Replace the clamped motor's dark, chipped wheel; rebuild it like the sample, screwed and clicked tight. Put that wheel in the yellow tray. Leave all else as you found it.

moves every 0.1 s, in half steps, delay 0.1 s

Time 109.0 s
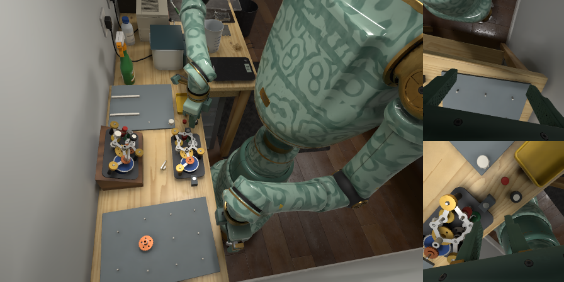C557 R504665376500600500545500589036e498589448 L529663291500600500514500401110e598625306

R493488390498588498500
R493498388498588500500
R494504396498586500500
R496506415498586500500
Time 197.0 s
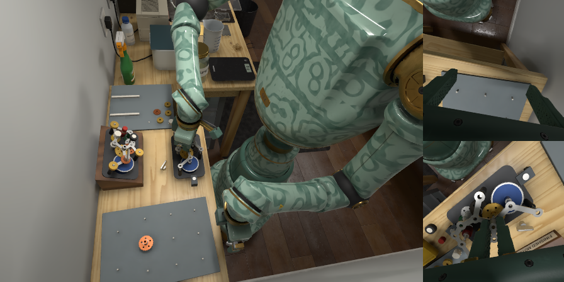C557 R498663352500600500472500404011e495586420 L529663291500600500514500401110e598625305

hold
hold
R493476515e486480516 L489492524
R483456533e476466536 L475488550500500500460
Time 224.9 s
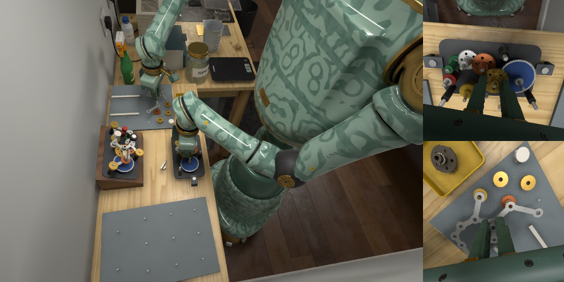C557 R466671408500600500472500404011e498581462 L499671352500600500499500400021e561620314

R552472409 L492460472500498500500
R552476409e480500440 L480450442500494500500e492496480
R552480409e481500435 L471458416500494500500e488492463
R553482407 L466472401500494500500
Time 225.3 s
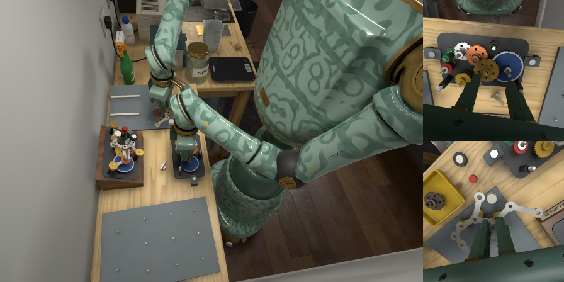C557 R478664388500600500472500404011e494581452 L497664346500600500501500400040e560620313

R553484407 L465482394500494500500
R555486407498500500500 L465488394500494500500
R555492407 L465492394500494500500
R552498411 L465496394498494500500
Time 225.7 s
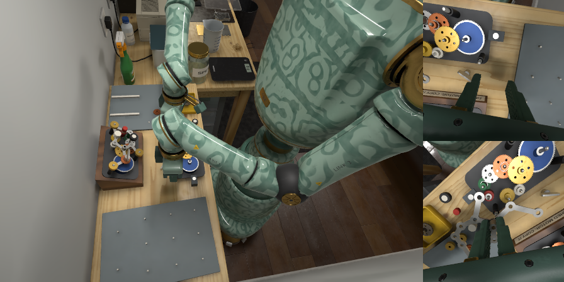C557 R489661368500600500472500404011e492582436 L489659324500600501506501400040e557617302

R542506427 L465500394498494500500
R532514447 L464500392500494500500
R516512473 L463502394500494500500
L465506398500494502500
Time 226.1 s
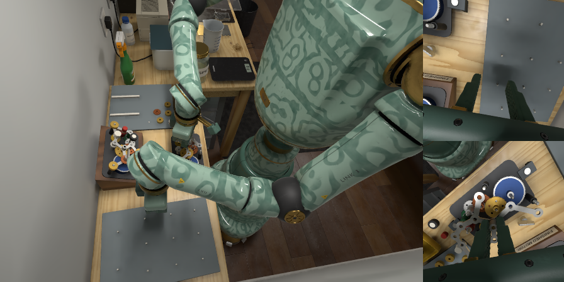C557 R497662353500600500472500404011e494585421 L482659302501600500510500400040e552612292

L471512416500492502500
L480514439
L491508467498496502500
hold
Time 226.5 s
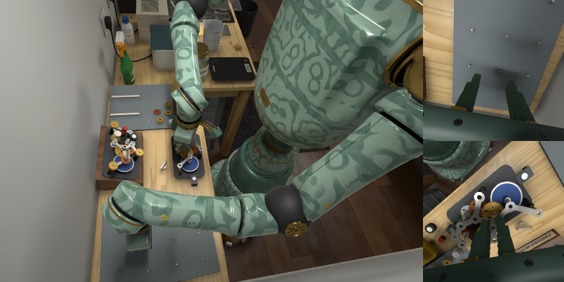C557 R498663351500600500472500404011e495585420 L476661285501600501514501401040e547606285

hold
L500500502500500500500
hold
hold
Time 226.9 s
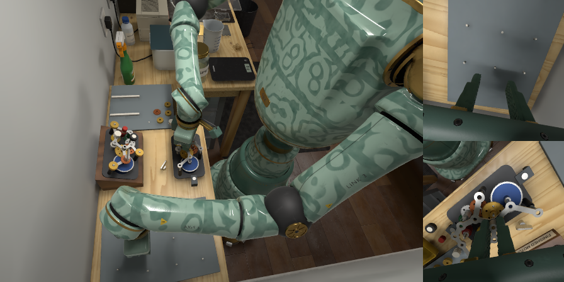C557 R498663351500600500472500404011e495585420 L475662283500600500515500401040e547606285

R502508500
R504516501
R502518498
R500518498
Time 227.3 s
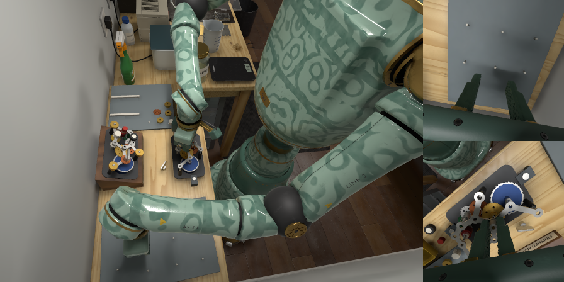C557 R498665351500600500472500404011e495586420 L475662283500600500515500401040e547606285

R502518500
R502516500
R500512500 L502498500
R500508500
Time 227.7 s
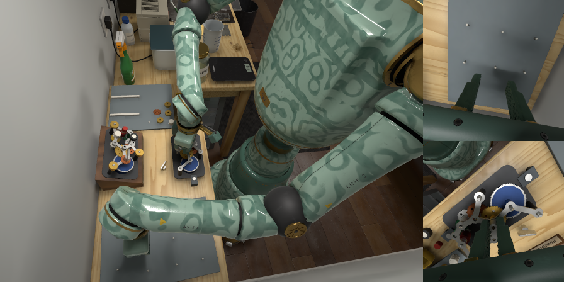C557 R498668351500600500472500404011e497588419 L475662283500600500515500401040e547606285

hold
R502502500
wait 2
R502500500
R502500500500500500511
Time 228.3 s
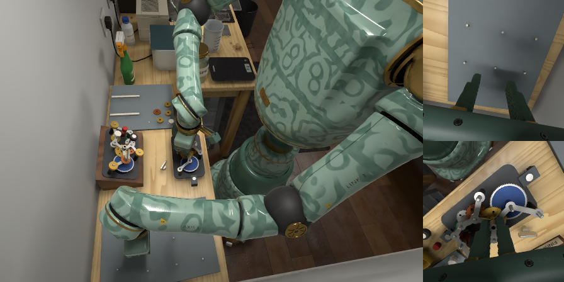C557 R498669351500600500472500404011e497589419 L475662283500600500515500401040e547606285

hold
hold
hold
R500494502
R498470508
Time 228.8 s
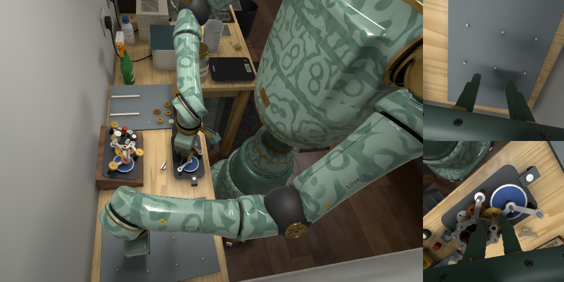C557 R498669351500600500472500404022e497589419 L475662283500600500515500401040e547606285

R494446519500496500509
R482442547500472502500
R472454576500444500500
R463480596502430500500
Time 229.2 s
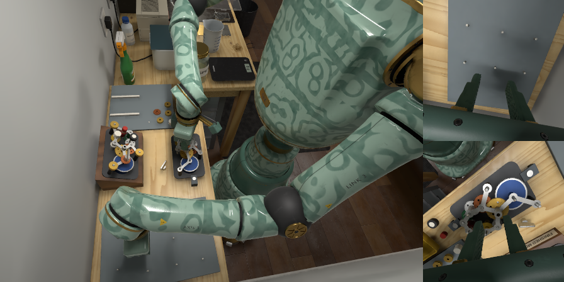C557 R497661356499600500479500402031e493584425 L475662283500600500515500401040e547606285

R460504602502428500500
R461524604502426500500
R462534600502428500500
R463540598502428500500
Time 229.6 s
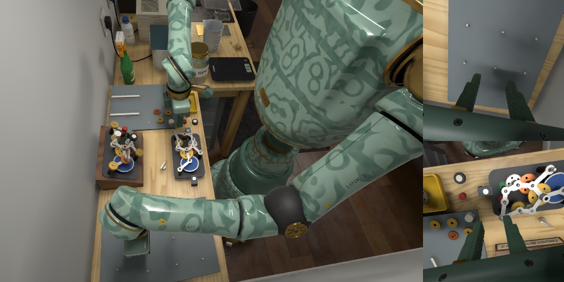C557 R490659374500600500524500403031e493581444 L475662283500600500515500401040e547606285

R463542596502428502500
R465546597502426502500
R466548593502426500500
R473542576502428500500
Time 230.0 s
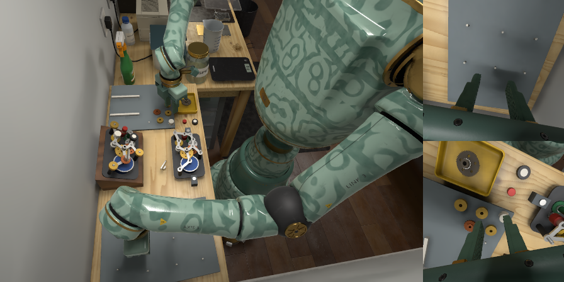C557 R481669396500600500574500432031e497581459 L475662283500600500515500401040e547606285

R480532557502432500500
R489518530500456500500
R496506509500482502500
hold
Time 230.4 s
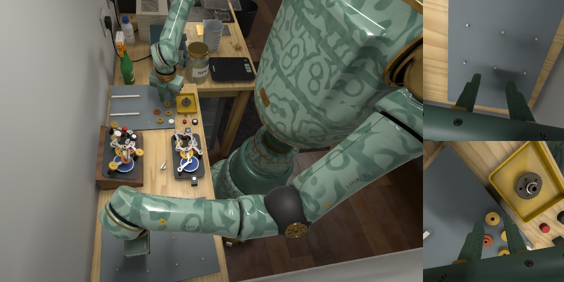C557 R477676409501600500596499471031e500582465 L475662283500600500515500401040e547606285

hold
hold
hold
R500506500
R502514502
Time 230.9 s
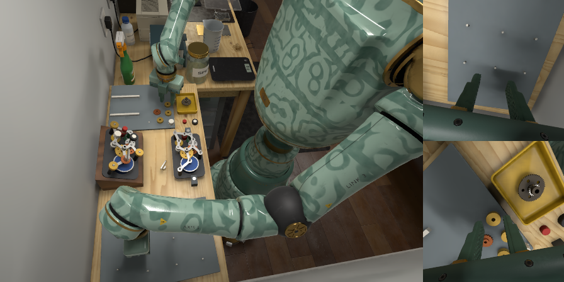C557 R477676409500600500596500472031e501582465 L475662283500600500515500401040e547606285

R502520502
R502518502
R500512500
R500508498
